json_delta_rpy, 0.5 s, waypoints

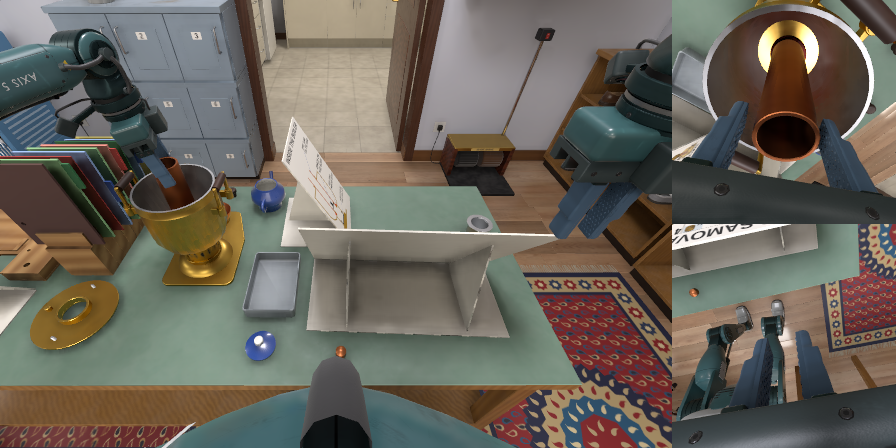R 343 -259 380, 0 0 -100, 1 -100 0, 22. L 602 326 270, 7 -14 -99, 92 38 1, 62. Base. Head 0 45. Camera 111 0 610, 71 0 -70, 0 -100 0

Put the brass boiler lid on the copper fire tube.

{"right": {"position": {"x": 0.1, "y": 0.1, "z": 0.1}}, "left": {"position": {"x": -52.5, "y": 26.8, "z": 47.9}, "rotation": {"roll": 0.5, "pitch": 0.2, "yaw": 0.0}, "grip": 0.62}, "base": {"forward": -0.4, "left": -0.4, "turn_left": 0.0}, "head": {"pan": 0.1, "tilt": 0.0}}
